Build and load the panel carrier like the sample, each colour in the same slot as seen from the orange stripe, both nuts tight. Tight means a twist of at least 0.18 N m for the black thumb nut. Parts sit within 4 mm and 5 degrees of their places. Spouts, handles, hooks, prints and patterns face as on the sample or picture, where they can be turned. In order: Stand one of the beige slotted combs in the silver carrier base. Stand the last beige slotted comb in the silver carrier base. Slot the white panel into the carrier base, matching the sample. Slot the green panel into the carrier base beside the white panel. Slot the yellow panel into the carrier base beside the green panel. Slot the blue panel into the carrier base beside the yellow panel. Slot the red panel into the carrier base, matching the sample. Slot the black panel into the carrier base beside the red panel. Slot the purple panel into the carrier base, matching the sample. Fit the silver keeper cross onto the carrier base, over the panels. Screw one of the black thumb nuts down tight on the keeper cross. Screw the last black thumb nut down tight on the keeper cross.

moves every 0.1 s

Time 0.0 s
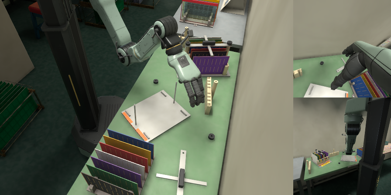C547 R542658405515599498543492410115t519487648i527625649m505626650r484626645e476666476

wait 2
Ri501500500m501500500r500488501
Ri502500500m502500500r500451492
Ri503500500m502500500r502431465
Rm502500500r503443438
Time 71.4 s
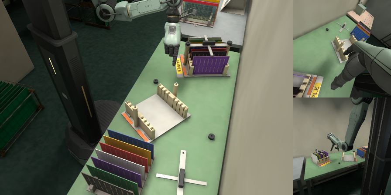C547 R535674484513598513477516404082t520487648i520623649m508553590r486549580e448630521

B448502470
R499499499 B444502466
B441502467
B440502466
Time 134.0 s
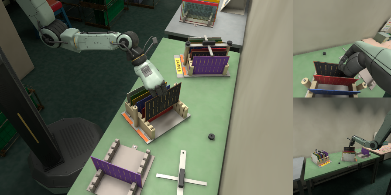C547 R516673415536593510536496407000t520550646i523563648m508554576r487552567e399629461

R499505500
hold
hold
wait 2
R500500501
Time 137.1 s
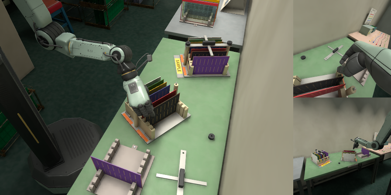C547 R502681393538592499508496400003t520540649i521572650m508552589r487548579e395630459

R471499455499518500500
R471499456500518500500
R472498456500517500500
R472499455500517501500
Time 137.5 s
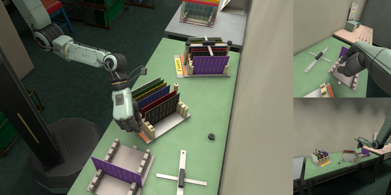C547 R489680373537592489481496402003t520540649i522572650m508552589r487548579e395629454

R472499455499518501500
R472498455499518501500
R471498456500517501500
R473498457500517500500
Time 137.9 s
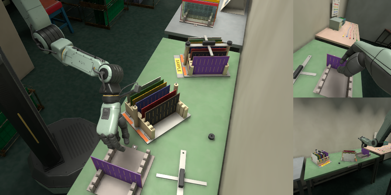C547 R476679352532592480456496410003t520540649i522572650m508552589r487548579e399626446

R476501463499516500500
R481504470499513501500
R488510482500508501500
R495513492
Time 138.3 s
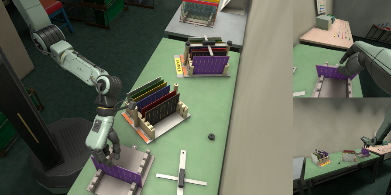C547 R469683341528593475442496419003t520540649i522572650m508552589r487548579e403622439

R498509497
hold
hold
R500500501
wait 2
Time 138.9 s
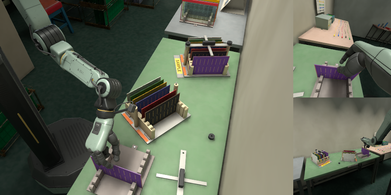C547 R469684340528593475442496419003t520540649i522572650m508552589r487548579e403621438

R501507500
R501515500t500502500i500498500
R501516500t500504499i500496499
R500514500t501511497i502489497m500500497r500501498
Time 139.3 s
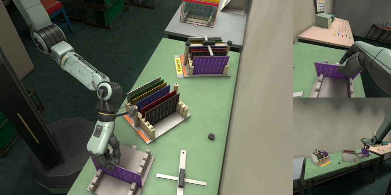C547 R469689340528593475442496419000t520542648i522570650m508552589r487548579e404621437

R500508500t500501500i500498500m500500501r500500501
Rt500505498i501494498m500500499r500500499
Rt500510497i501491496m500500496r500500496
Rt501513496i502487495m500500496r500500496
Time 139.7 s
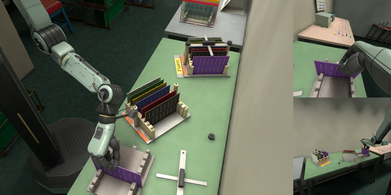C547 R469691340528593475442496419000t520547647i522564648m508553587r487549577e404620437

R500499500t503524490i504478489m500500496r500500496
Rt505533484i507469483m500500496r500500497
Ri506469482r500500497
Rt505532483i506468482m500500496r500501497
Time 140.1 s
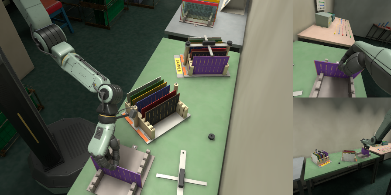C547 R469691340528593475442496419000t519549647i523563648m508553582r487549573e404620437

Rm500500496r500501497
Rr500501497
Rm500501497
Rr500501498
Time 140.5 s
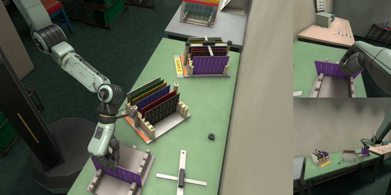C547 R469691340528593475442496419000t519550646i523563648m508553577r487550569e404620437

hold
R500499499r499502499
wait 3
R500491499
R500480499
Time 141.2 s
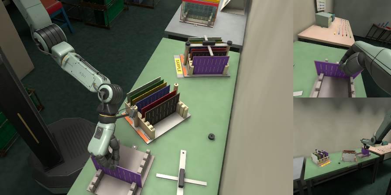C547 R469690340528593475442496419000t519549646i523563648m508554576r486552567e404620437

R500467500
R499456501
R499449501
R500446501
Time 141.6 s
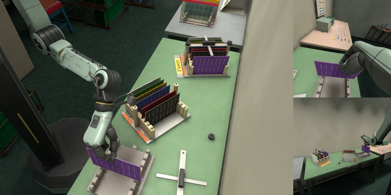C547 R469671340529592475442496419000t519550646i523563648m508554576r486552567e402622438

R503446503
R508451508500499500500
R516470518500493500500
R523491528500486500500t507532484
